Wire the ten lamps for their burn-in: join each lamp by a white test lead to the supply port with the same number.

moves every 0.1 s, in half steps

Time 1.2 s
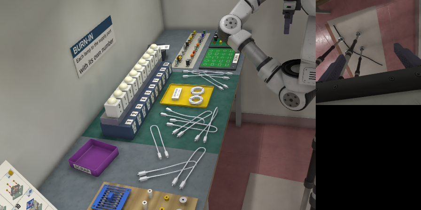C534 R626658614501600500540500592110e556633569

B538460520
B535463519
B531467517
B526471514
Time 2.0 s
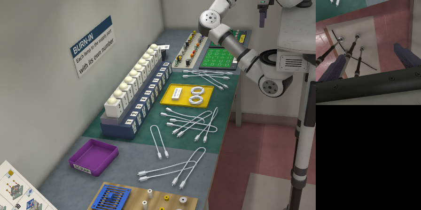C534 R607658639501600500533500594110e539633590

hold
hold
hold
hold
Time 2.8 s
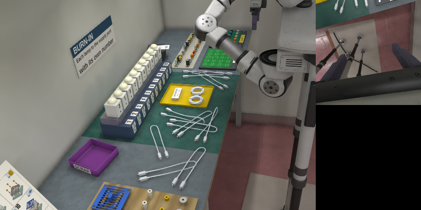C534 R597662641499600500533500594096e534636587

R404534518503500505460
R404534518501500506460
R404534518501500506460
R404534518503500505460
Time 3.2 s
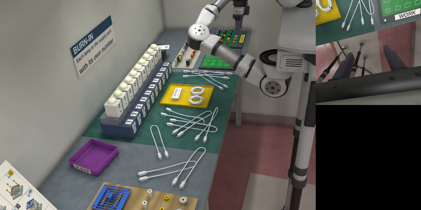C534 R577669645495600501533500594060e526642581

R404532518503500505460e471512459
R404532518503500505467e478498455
R404532518e479504461
R409532518502500504500
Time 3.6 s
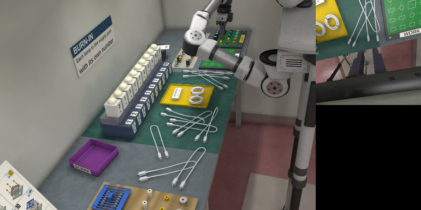C534 R557676648493600503533500594020e520644573

R423528515500500504500
R444520512
R470510506502500504500
hold
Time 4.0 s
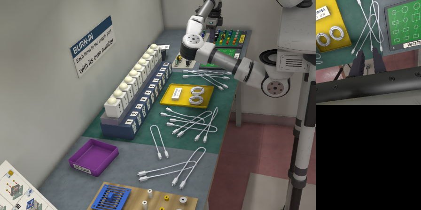C534 R547680650490599503533500594020e517648570

hold
hold
hold
hold
R480520505500496500500
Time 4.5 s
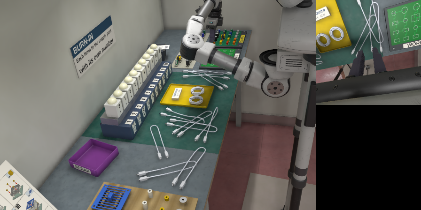C534 R547679650490599504533500594020e517647570

R458544509500490500500
R437568513501488502500
R428578517502488504500
R424582517502488504500
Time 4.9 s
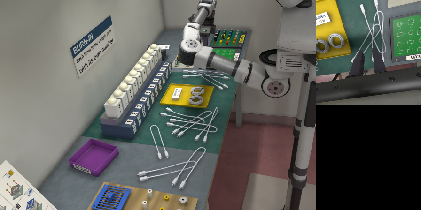C534 R536691653488599503526500597020e515653568

R422582518502490504500
R421582516502490504500
R421582516500490504500
R424582517500490504500
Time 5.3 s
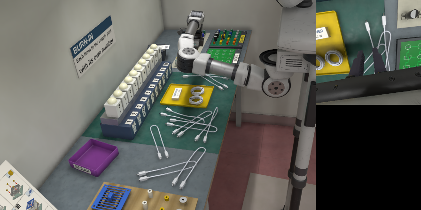C534 R520709657486599502519500598020e512662567

R426580518503490505500
R438568515502492504500
R452552510502494504500
R474526506
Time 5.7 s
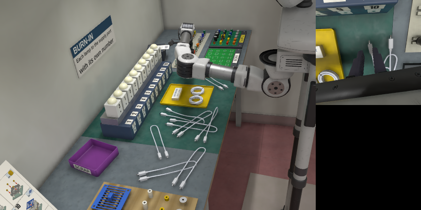C534 R507723660484599502513500599020e511669569

R490510503
hold
hold
R514522502
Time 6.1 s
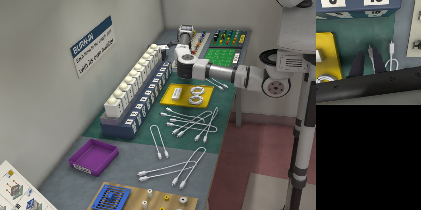C534 R506724660483598502513500599020e511669569

R523546502500502500500
R521554503
R510542502
R503522501
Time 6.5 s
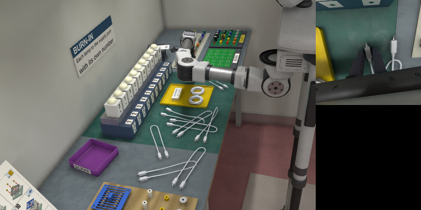C534 R509733661483598502513500599020e511673569

hold
hold
R500500500500500500480
hold
hold
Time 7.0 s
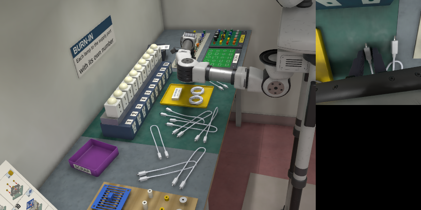C534 R510734661483598503513500599016e511674569

hold
hold
hold
R498500501500502500500
R487498504500510500500
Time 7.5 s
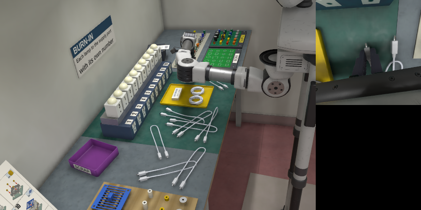C534 R509734661483598503515500599011e511674569

R472494511500518500500
R460486519500522500500
R458480523500524500500
R462472523500516500500
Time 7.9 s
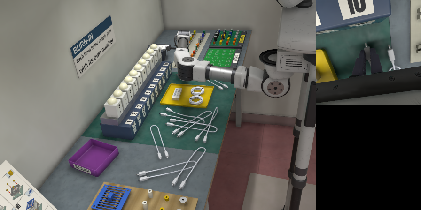C534 R502732665484599505530500595011e512673571

R471468519
R486478512
R495492503501500502500
hold
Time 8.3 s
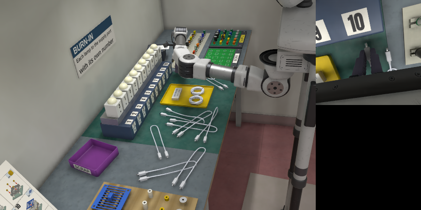C534 R499728667483598506531500595011e513671573

hold
hold
hold
hold
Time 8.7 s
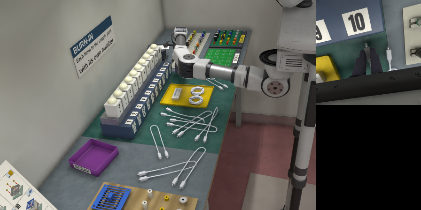C534 R499728667483598506531500595011e513671573

R493500504501500502500
R487502504500500504500
R487502504500500504500
R490500503
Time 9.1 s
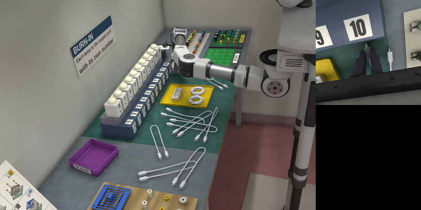C534 R497728667481598506531500595011e513671574

R491500504
R487500504
R485500505
R485500505
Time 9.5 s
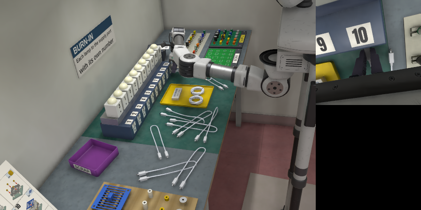C534 R494728668481598506531500595011e514671575

R485500505
R481500507
R481500507
R483500506
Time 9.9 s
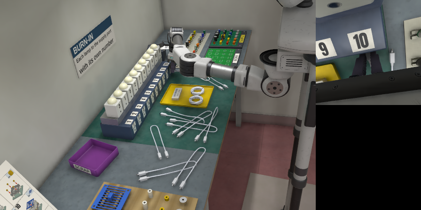C534 R493728669482598505531501595011e514672576

R485500505
R487500504
R490500503
R496500502
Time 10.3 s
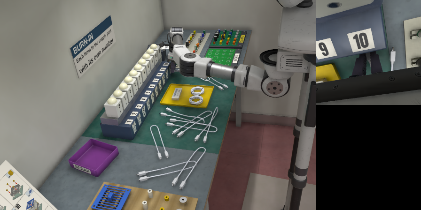C534 R493728669482598505531501595011e514672576

R500500500
R502500499
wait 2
R502500499500500500510
R502500499500500500509
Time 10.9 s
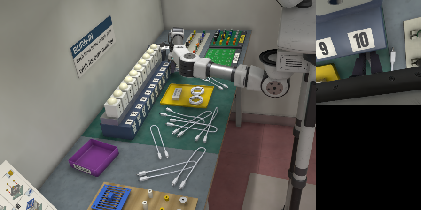C534 R493728669481598506531500595011e514671575

hold
hold
hold
hold
R500496500
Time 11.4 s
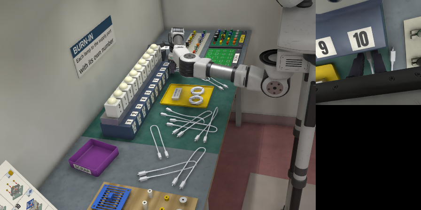C534 R493728668481598506531500595020e514671575

R507476496500496500500
R515456490500488500500
R532460475500470500500e496484487
R546482462499452498500
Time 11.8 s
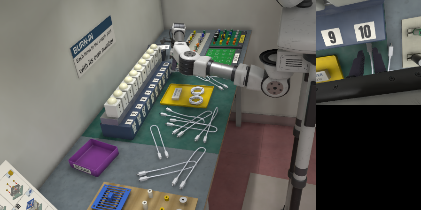C534 R496722666480598504521500598020e513668574

R555498453499438498500
R558502450499432498500
R563502447499432498500
R561502448500430500500
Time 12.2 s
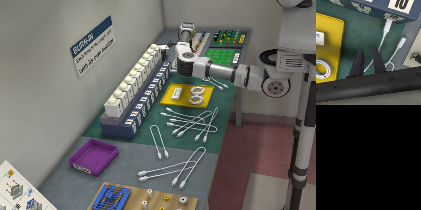C534 R508721656481598495476500597020e512667569

R562502450500430500500
R561502448499430498500e497476481
R561502448499430498500e498470477
R561500448499430498500e497478475
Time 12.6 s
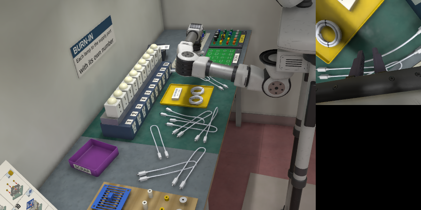C534 R521722645486598487433500574020e511663564

R561502448501430497500
R561502448502430499500
R561500448500430500500
R562500450499432498500
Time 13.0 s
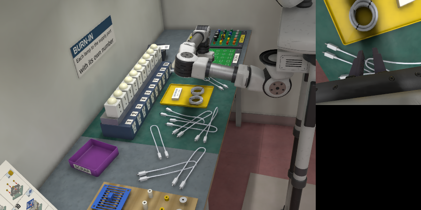C534 R533722634493598483406500533020e509661558

R562502450499432498500
R562502450500430500500
R560502450500430500500
R557502452500434500500
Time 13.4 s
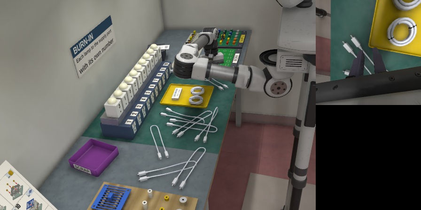C534 R546722624502598482401500485020e508659552

R548502461500446500500e496496469
R537500471500460500500
R521500483500476500500
hold
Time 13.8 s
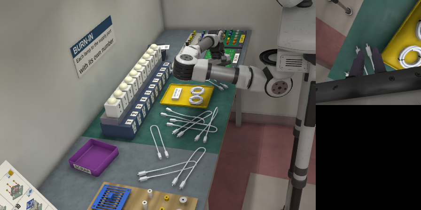C534 R553722617507598484410500456020e508658547

hold
hold
R496520506500498500500
R495540512500496500500
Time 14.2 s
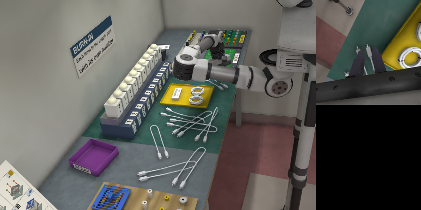C534 R553725618508598484411500455020e508660547

R495548513499494498500
R495544513500494500500
R497536508
R499528503
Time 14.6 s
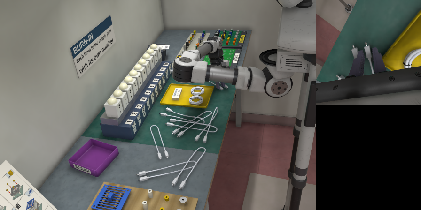C534 R553733620508598484412500452020e507664550

R500516500
hold
hold
R500502500500500500480
hold
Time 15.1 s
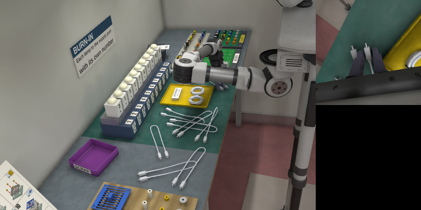C534 R553734620508598485412500452020e507664549

hold
hold
hold
hold
R492476493500504500500
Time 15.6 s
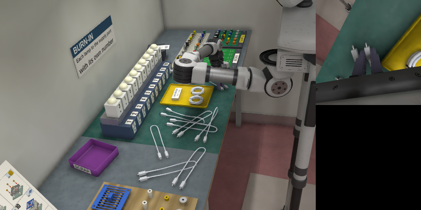C534 R553734620509598485412500452011e507664550

R484452486500508500500
R464444480500522500500
R440456478500538500500
R416474479499552498500
